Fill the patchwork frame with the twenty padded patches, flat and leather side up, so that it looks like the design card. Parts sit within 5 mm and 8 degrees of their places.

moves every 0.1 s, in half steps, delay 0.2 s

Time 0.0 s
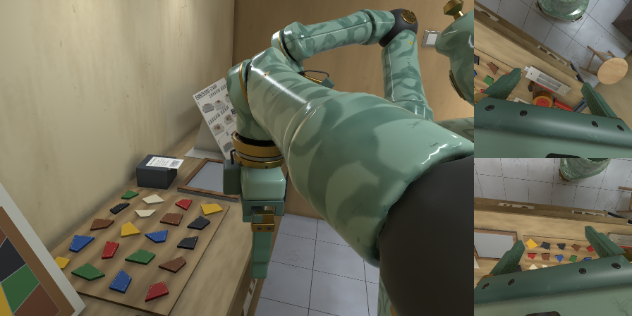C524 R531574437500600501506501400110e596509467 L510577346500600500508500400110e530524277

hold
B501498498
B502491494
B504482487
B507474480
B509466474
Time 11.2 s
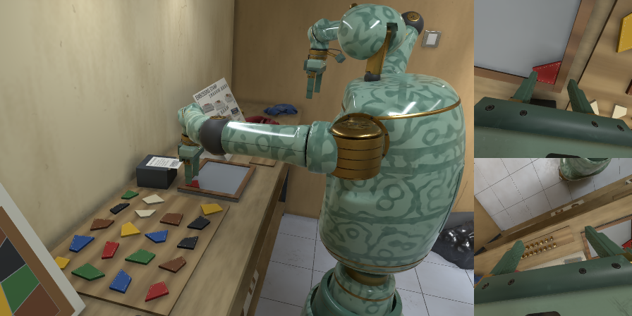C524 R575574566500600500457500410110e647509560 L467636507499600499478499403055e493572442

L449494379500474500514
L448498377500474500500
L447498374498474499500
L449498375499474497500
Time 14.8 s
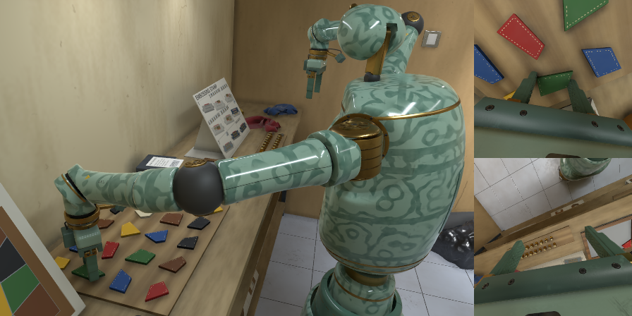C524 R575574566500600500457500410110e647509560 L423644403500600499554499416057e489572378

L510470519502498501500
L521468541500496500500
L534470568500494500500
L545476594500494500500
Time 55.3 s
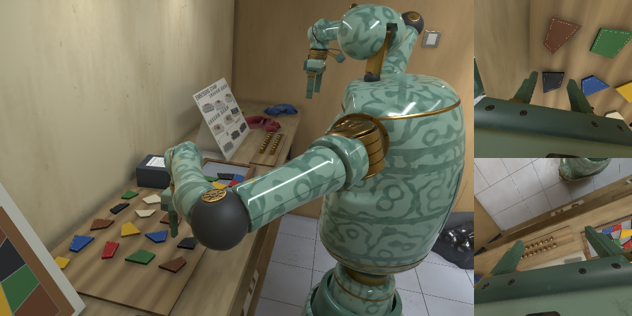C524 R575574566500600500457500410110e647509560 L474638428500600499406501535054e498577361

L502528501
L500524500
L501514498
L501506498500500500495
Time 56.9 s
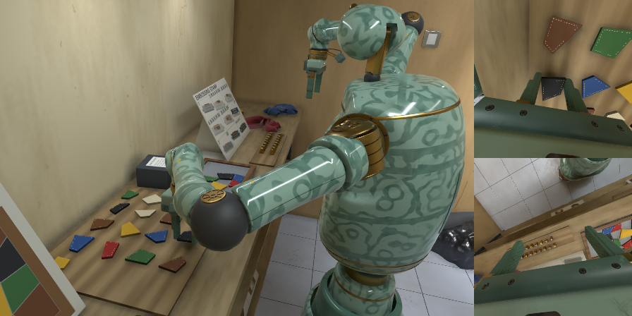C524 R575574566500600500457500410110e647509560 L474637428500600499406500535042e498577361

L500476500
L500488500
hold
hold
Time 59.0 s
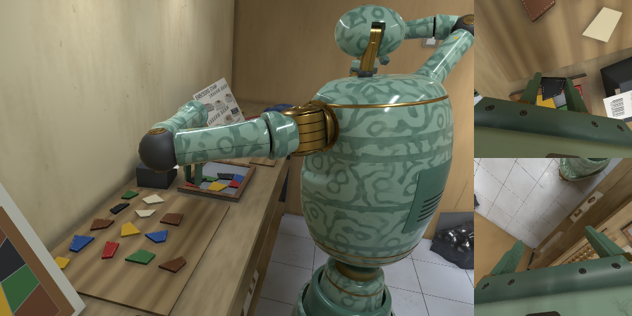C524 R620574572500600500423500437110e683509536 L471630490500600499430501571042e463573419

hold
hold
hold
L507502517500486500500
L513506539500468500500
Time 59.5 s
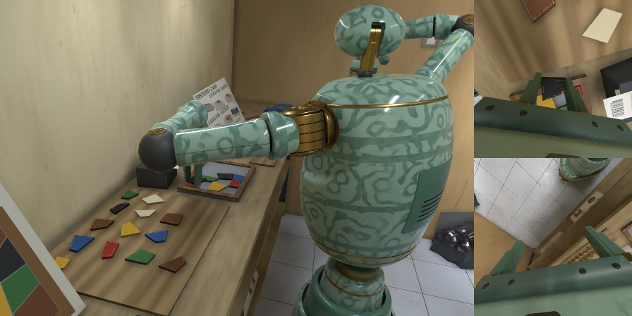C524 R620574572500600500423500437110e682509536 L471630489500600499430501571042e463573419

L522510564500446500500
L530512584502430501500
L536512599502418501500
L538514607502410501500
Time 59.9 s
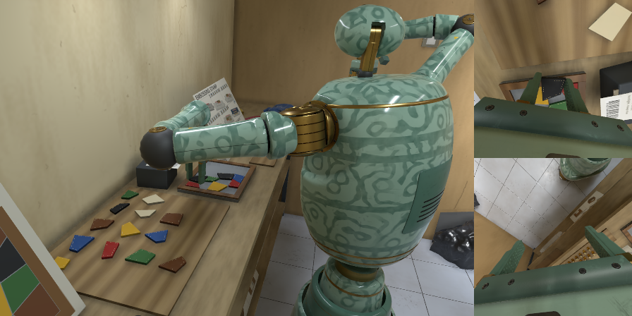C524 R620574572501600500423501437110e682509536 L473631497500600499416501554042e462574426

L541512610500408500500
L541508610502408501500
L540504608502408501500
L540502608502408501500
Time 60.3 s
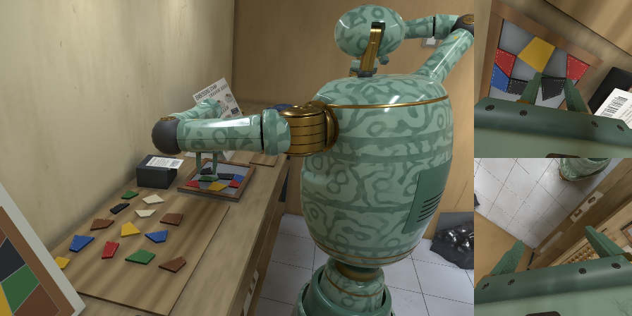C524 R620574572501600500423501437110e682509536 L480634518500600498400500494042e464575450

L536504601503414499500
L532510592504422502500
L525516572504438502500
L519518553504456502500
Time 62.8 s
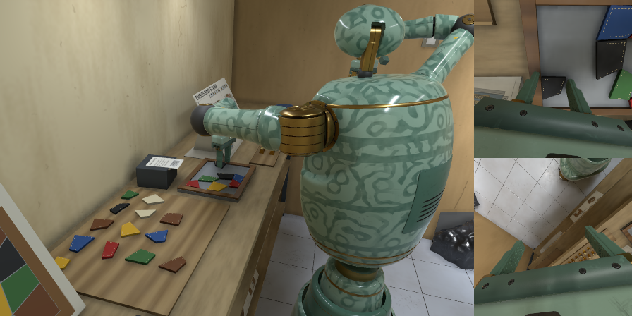C524 R620574572500600500423500437110e682509536 L492642554500600499453499412050e482575484

L493470453500518500500
L486474424500530500500
L483478400500540500500
L480486380498546499500
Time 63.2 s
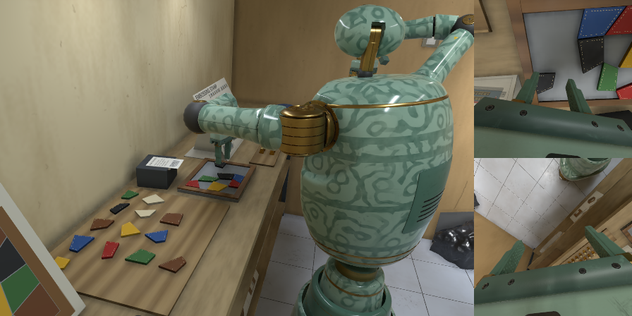C524 R620574572500600500423500437110e682509536 L491636547499600500446500416050e478572479

L477494370498552499500
L476498367498554499500
L477500365497554501500
L479500366497552501500
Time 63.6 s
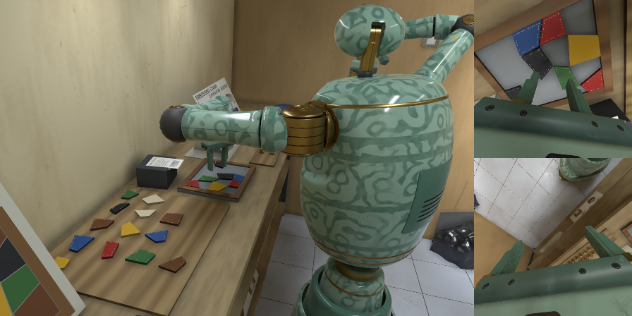C524 R620574572500600500423500437110e682509536 L487634523499600501421500439050e466571458

L479502366496552498500
L477500365496554498500
L477500365497554501500
L477500365497554501500
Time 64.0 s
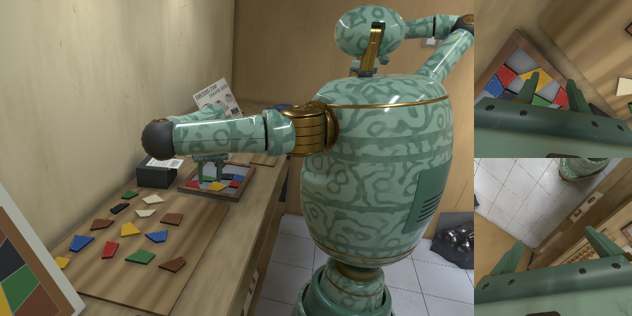C524 R620574572500600500423500437110e682509536 L483634495500600500404500473050e462571431

L478500363497554501500
L477500365498552499500
L477502365498552499500
L476500367497554501500
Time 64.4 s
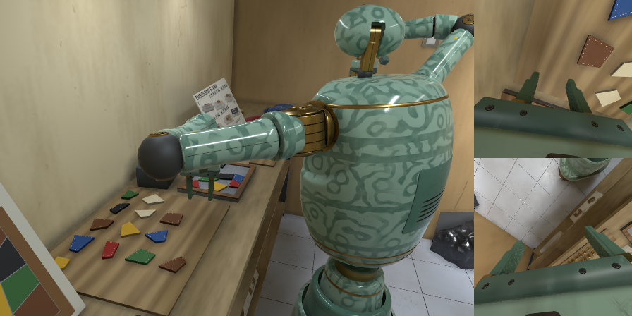C524 R620574572500600500423500437110e682509536 L478633468500600500401500511050e468569401

L479500366497554501500
L477500365497552501500e607466403
L478500368497552501500e610478418
L480504378498550499500e599486438
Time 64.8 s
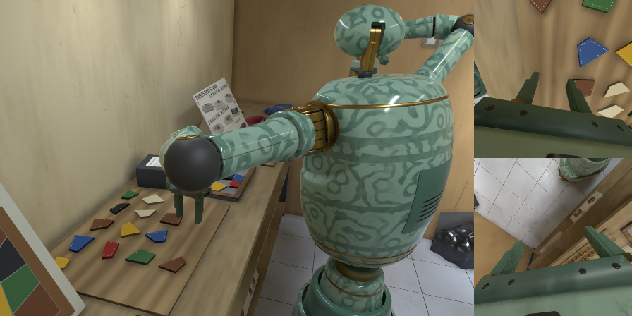C524 R620574572500600500423500437110e682509536 L474634440500600500412500547050e486560375

L482510390498544499500e585492455
L485514415500534500500
L489516435499526502500
L492512460497516501500
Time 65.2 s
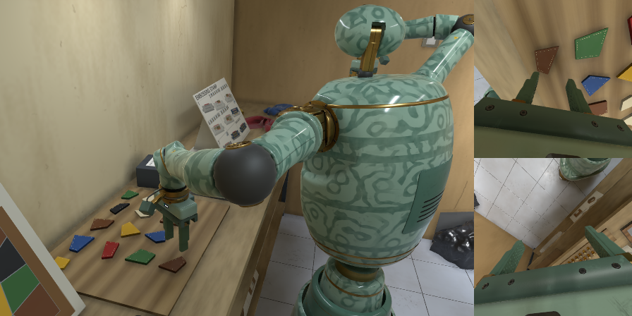C524 R620574572500600500423500437110e682509536 L470635416501600500432500573050e507557361

L496508478497508501500
L499504490500504500500
L499502497500502500500
hold
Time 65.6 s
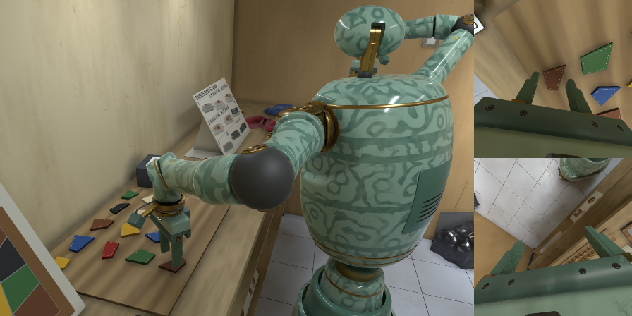C524 R620574572500600500423500437110e682509536 L469638409500600500440500580050e513557359

hold
hold
hold
L500512500
L502526501
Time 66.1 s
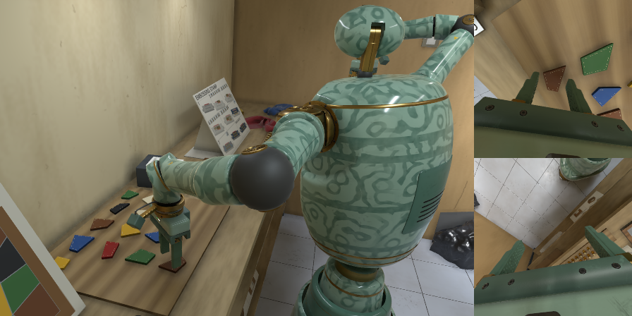C524 R620574572500600500423500437110e682509536 L469638409500600500440500580050e513557359

L502528501e493514501
L500524500
L500514500
L500508500500500500495
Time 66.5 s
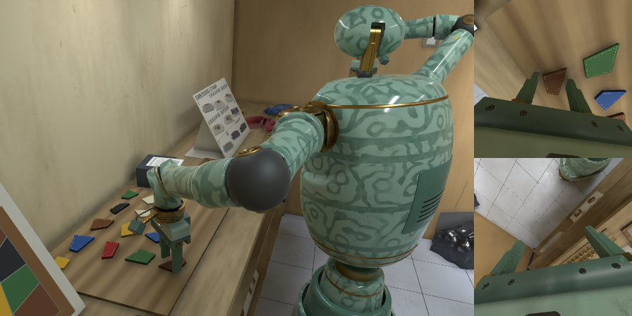C524 R620574572500600500423501436110e682509536 L469642409501600500440501580050e512558359

hold
L501500498500500500495
hold
L500498500500500500495
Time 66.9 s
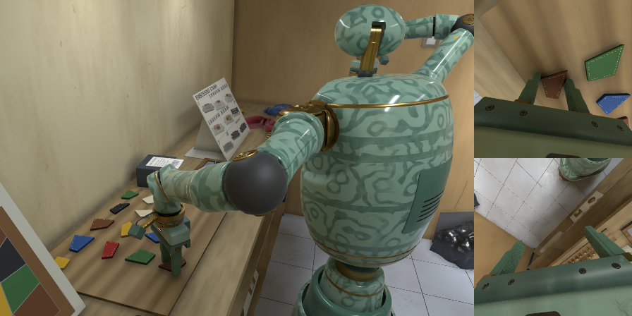C524 R620574572501600500423500436110e682509536 L469644409500600500440501580045e511559359

hold
L500498500
L501490498
L501478503500500500495
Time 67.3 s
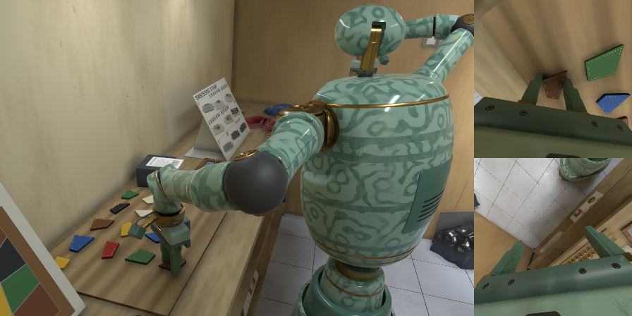C524 R620574572500600500423500436110e682509536 L469644409500600500440501580039e511559359

L502470522500498500500
L505466546500494500500
L507470576500490500500e453502520
L508476600500486500500
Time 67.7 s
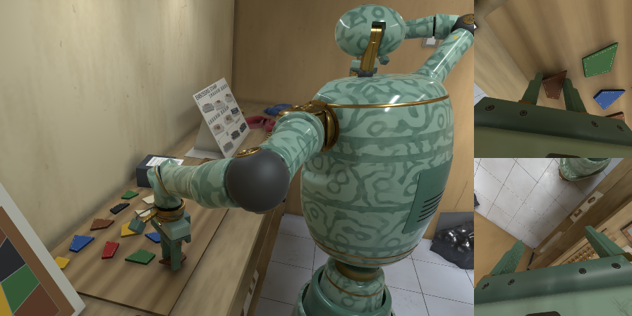C524 R620574572500600500423501437110e682509536 L469640410500600500440500580038e511558359

L509484618501484498500
L510492628503484499500
L510498633503482499500
L513498632502482501500
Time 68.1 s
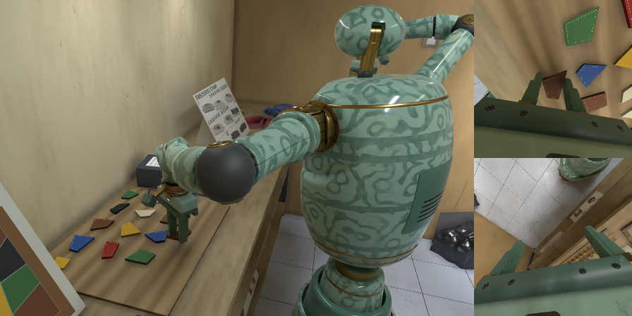C524 R620574572500600500423501437110e682509536 L470635429500600499433501574038e497558367

L511498631500482500500
L511500631500482500500
L511500631503482499500e434528626
L511498631502482501500e447518628
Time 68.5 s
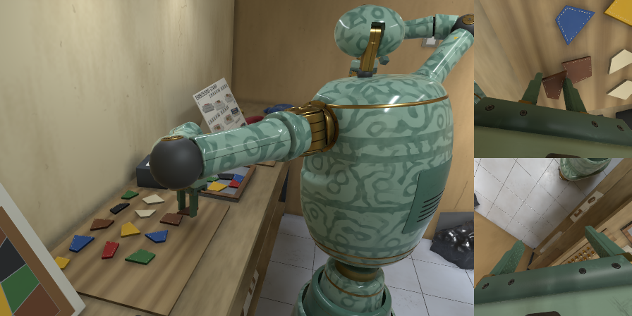C524 R620574572501600500423501436110e682509536 L472635457500600499424501565038e476565387

L510498630502482501500
L511500631502482501500
L510498628502484501500
L510498628502484501500
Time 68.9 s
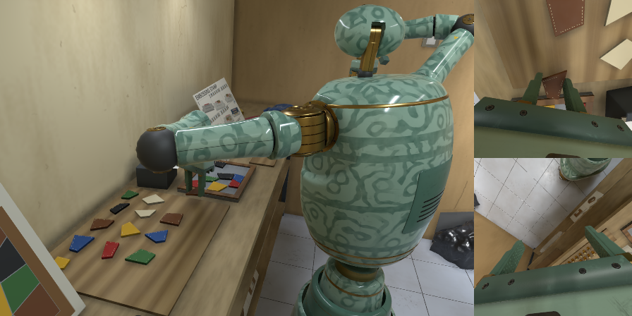C524 R620574572501600500423501437110e682509536 L474635484500600499416501555038e464570415

L510498630502482501500
L510500630502482501500
L510500630502482501500
L509500627504482502500
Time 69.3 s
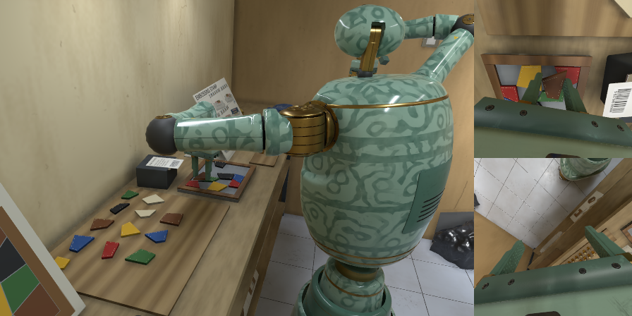C524 R620574572501600500423501437110e682509536 L476635511500600498410501544038e463572442

L506506619504484502500
L507512606504486502500
L505518584502488501500
L501520562502492501500
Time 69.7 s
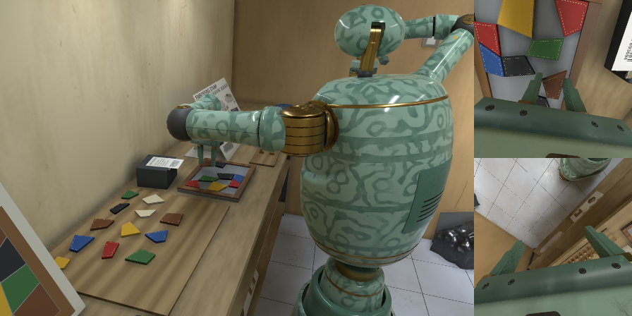C524 R620574572501600500423501436110e682509536 L478635538500600498405501532038e471573468

L498516538504496502500
L497512519
L496506507502498501500
hold
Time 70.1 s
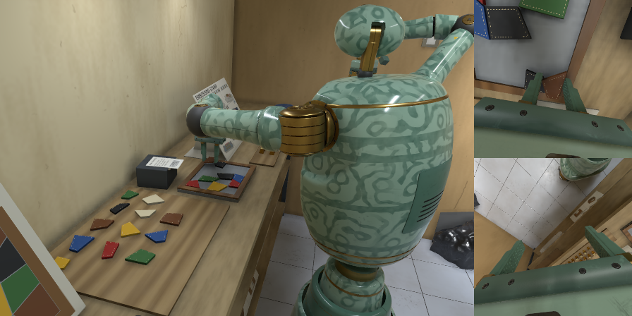C524 R620574572501600500423501437110e682509536 L479639552500600499404500527038e480575481

hold
hold
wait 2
L497500496
hold
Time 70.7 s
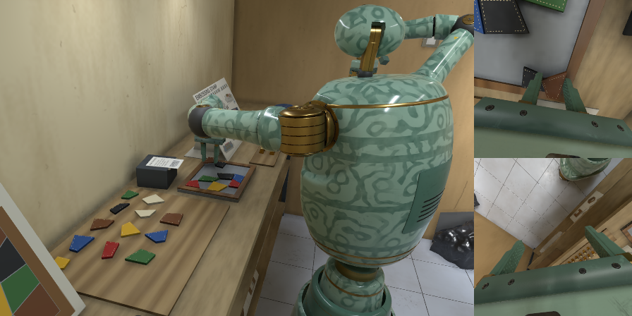C524 R620574572500600500423500437110e682509536 L479640553500600500403500526038e481576482

hold
L500498500
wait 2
L500502496499502502500
L501504494
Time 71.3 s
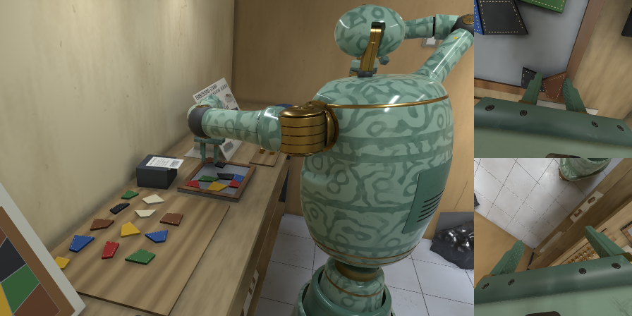C524 R620574572500600500423500437110e682509536 L479640553500600500403500526038e481576482

L501508494500502500500
L499508497
L498506499
L500502500500500500510
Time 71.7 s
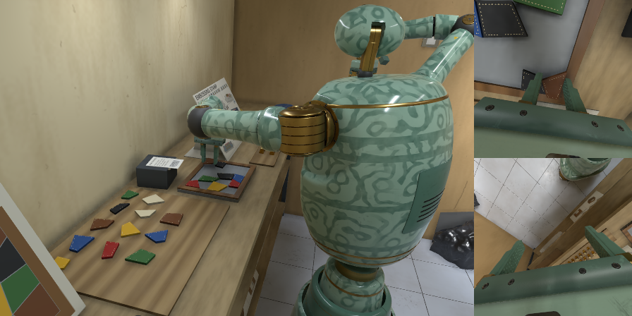C524 R620574572500600500423500437110e682509536 L479641552499600499404499527038e481576481

L503500499500500500508
hold
hold
L498498499
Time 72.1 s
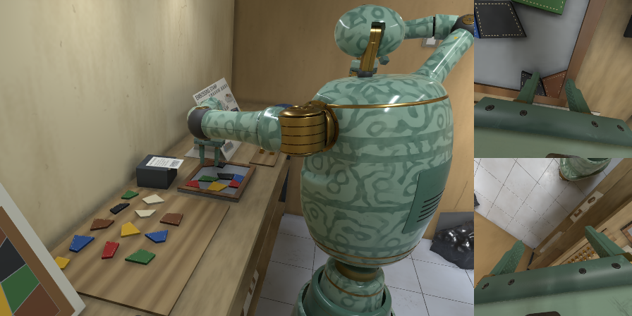C524 R620574572500600500423500437110e682509536 L479642552500600499404500527046e481577481

hold
hold
hold
L500490500
L500480496500498500500
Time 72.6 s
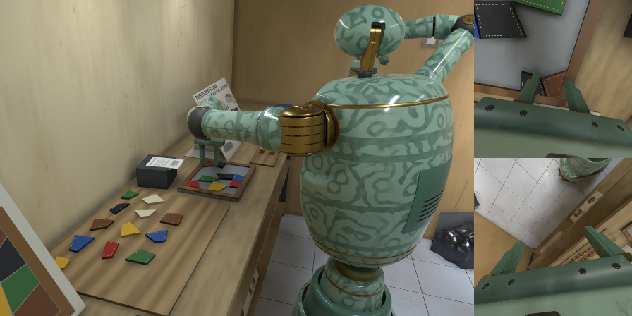C524 R620574572500600500423500437110e682509536 L478642552500600499404500527046e481577481

L496472478500488500500
L492470455500476500500
L483474425500460500500
L478478402500446500500
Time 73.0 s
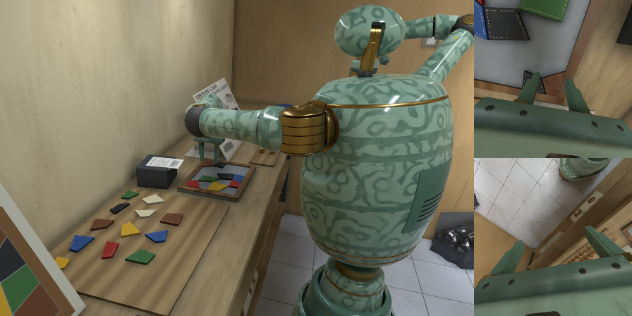C524 R620574572500600500423500437110e682509536 L478638549499600499402500522046e479575479

L474486384500436500500e444468393
L474492375499430497509
L473498369499430497500
L473500369498430499500
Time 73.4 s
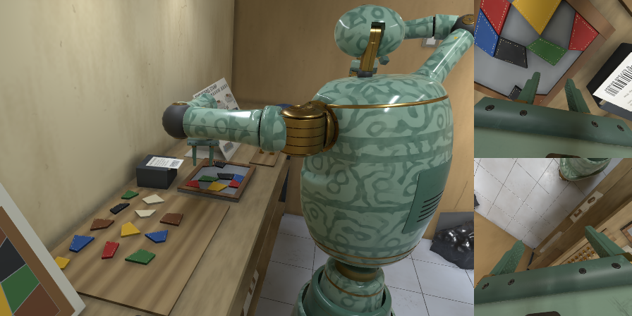C524 R620574572500600500423500437110e682509536 L474634529499600500402499482046e467570461

L473500369498428499500
L473500369499428497500
L473500369499428497500
L471500368498428499500
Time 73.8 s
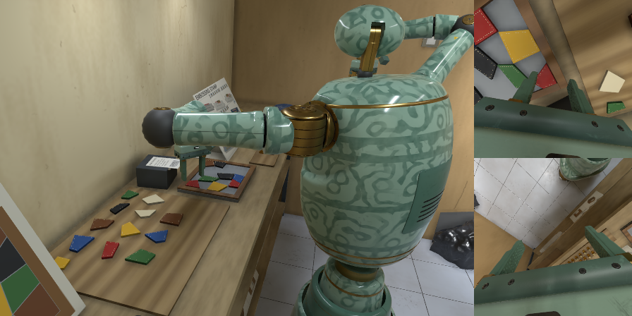C524 R620574572500600500423500437110e682509536 L468634502499600500423500436055e462566435

L472500367498428499500
L474500368498428499500
L472500367498428499500
L473502369498428499500
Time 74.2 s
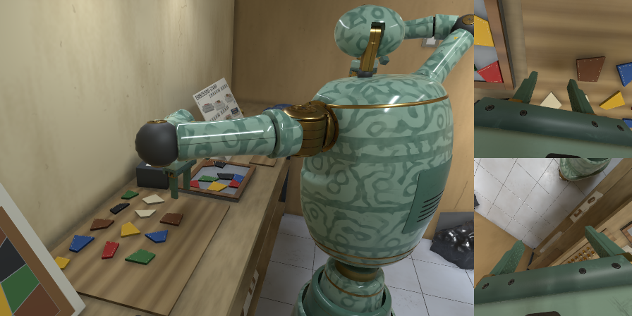C524 R620574572500600500423500437110e682509536 L463634475500600501465501407055e465565408

L474506379498434499500
L476510392498440499500
L481514413497452501500
L485516435497464501500
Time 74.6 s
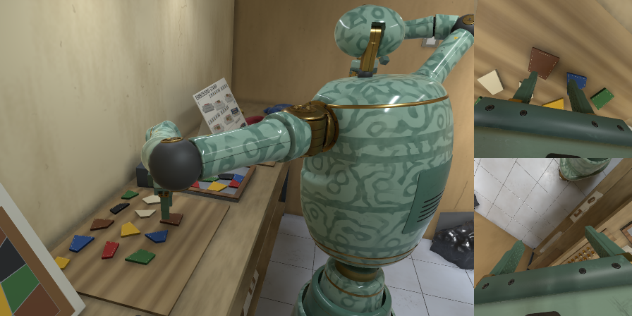C524 R620574572500600500423500437110e682509536 L458635450500600500512500401055e477565384

L492514460498480499500
L496510478500488500500
hold
L499502497
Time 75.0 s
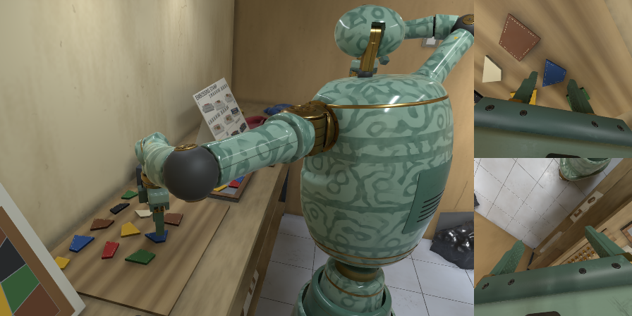C524 R620574572500600500423500437110e682509536 L455638438501600500535500406055e485564376

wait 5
L502500501
hold
hold
L500498500
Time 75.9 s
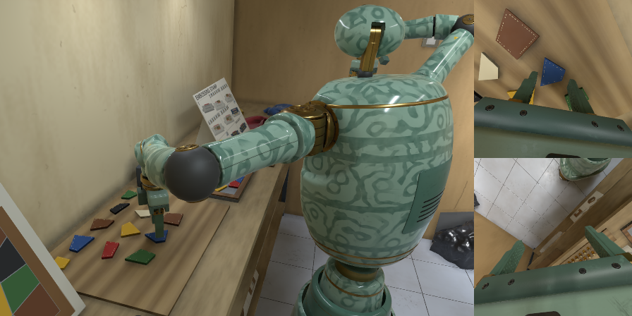C524 R620574572500600500423500437110e682509536 L455638437500600500536500407055e486564375

hold
L500506500
L500518500
L502526501e495508504
L500526500
L500520500
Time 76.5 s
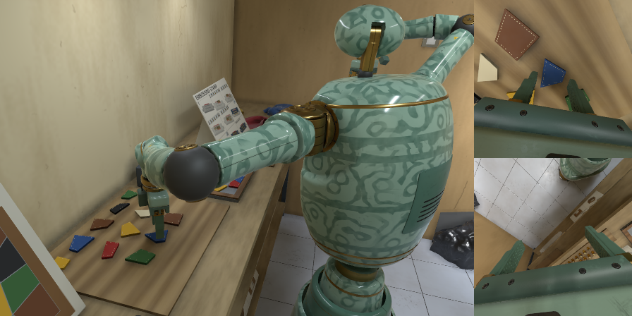C524 R620574572500600500423500437110e682509536 L455640437500600500536500407055e485564376

L501510498
L501502498500502500495
hold
hold
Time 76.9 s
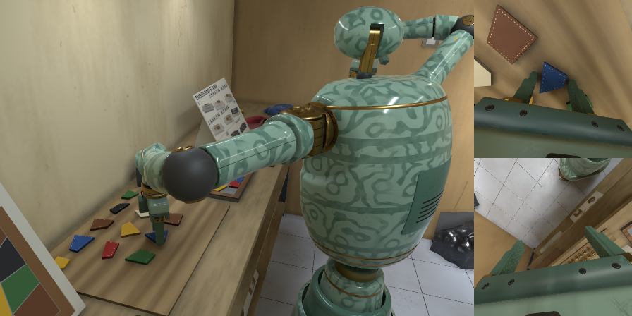C524 R620574572500600500423500437110e682510536 L455644437500600500536500407055e485565376

L502500501500500500495
hold
L500500500500500500495
hold
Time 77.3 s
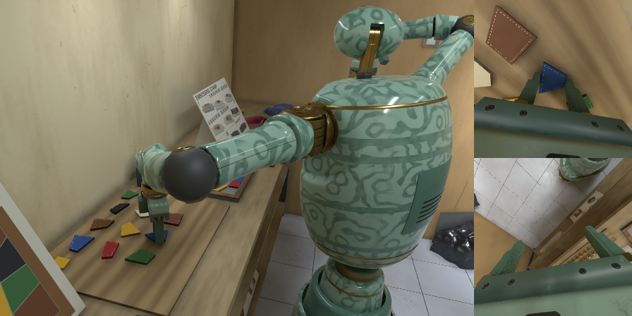C524 R620574572500600500423500437110e682510536 L455644437500600500535500406045e484565376

L500498500500500500495
hold
L500500500500500500495
L500494500
L501484498
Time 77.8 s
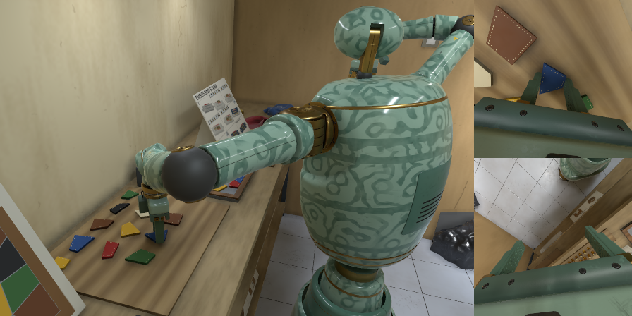C524 R620574572500600500423500437110e682510536 L455644437500600500535499406041e484565377

L503472511500506500500
L508466532500518500500
L514466562500536500500
L520472590500552500500
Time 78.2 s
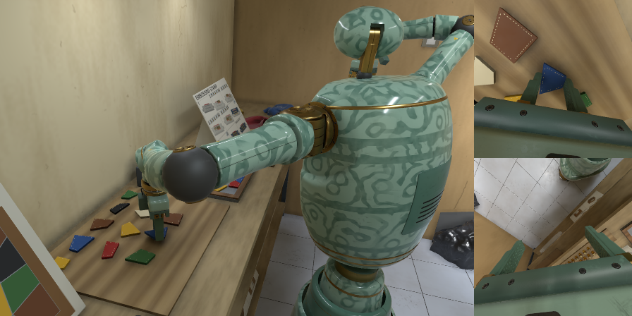C524 R620574572500600500423500437110e682510536 L455641438500600500534500406041e485565376

L524480615500566500500e437498584
L528488629500574500500e430494605
L530496634500578500500e436494620
L529498636500578500500e445496627
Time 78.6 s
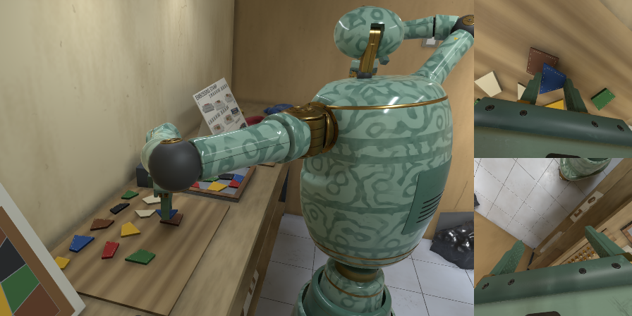C524 R620574572501600500423501437110e682509536 L459635455500600499499499400041e475565387

L529500636501578498500
L530498634503578499500
L532498635503578499500
L530500634502578501500
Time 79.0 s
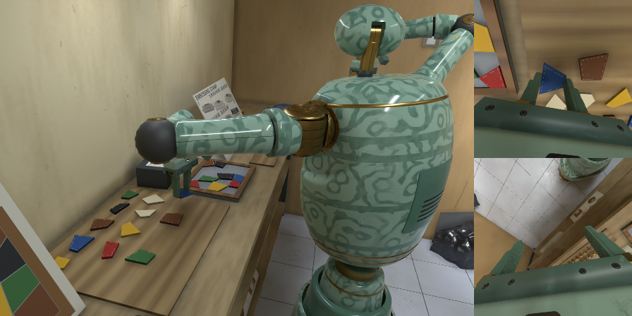C524 R620574572501600500423501436110e682509536 L464635483500600498446499416041e464564414

L528500633502578501500
L529500636502580501500
L528504629503576499500
L527508619503568499500
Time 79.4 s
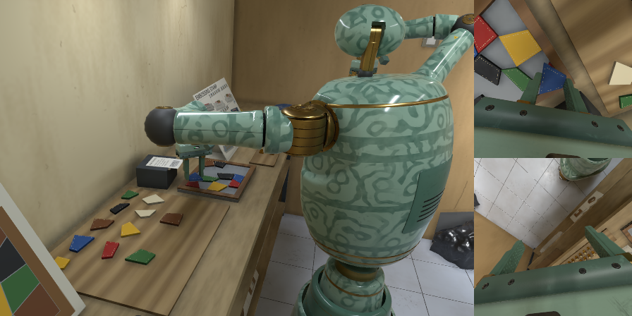C524 R620574572501600500423501436110e682509536 L470635511500600498409499458041e462567442

L521516600502558501500
L516520577504544502500
L509520550504530502500
L504514530502518501500
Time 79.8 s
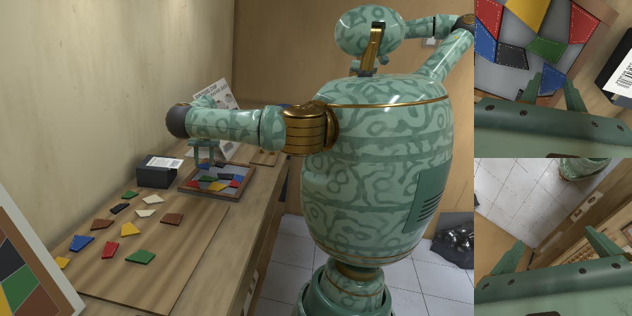C524 R620574572501600500423501436110e682509536 L476636536500600498400500507041e470571466

L500508513
L498504504502502501500
hold
hold
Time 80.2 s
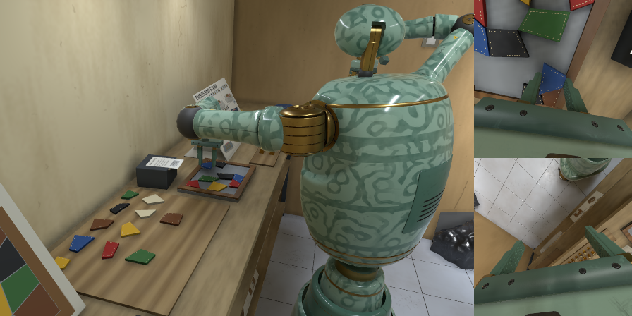C524 R620574572501600500423501437110e682509536 L477640544500600499403500522041e475575473

hold
hold
L501502498
L501506498500502500500
L501510498
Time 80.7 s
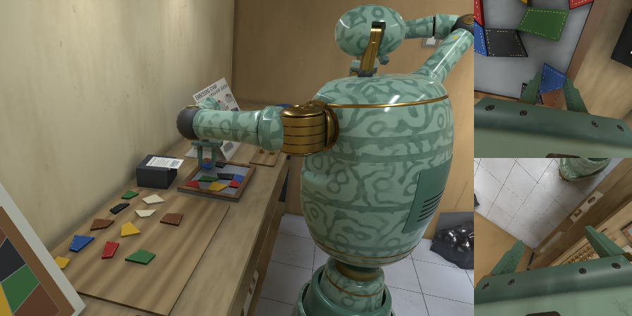C524 R620574572500600500423500437110e682509536 L477640544499600500403499523041e474575473

L500510500
L500508500
L500504500500500500510
L501500498500500500508
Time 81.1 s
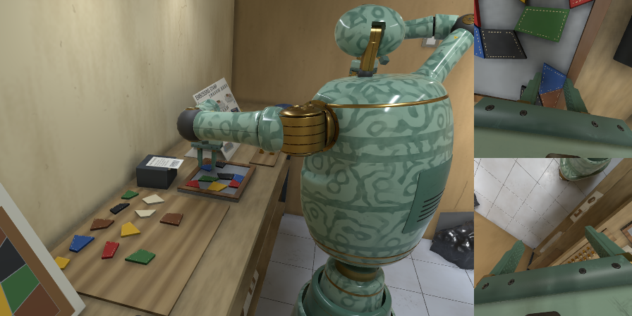C524 R620574572500600500423500437110e682509536 L477642544499600500403500524041e475576473

hold
hold
hold
hold
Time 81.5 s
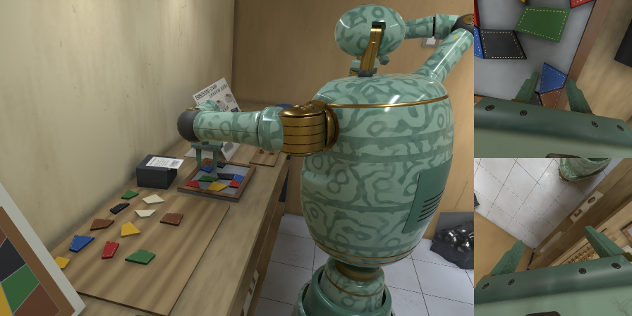C524 R620574572500600500423500437110e682509536 L477642544500600500403500524051e475576473

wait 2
L500488500
L497476496500498500500
L493468478500486500500
L485470456500470500500
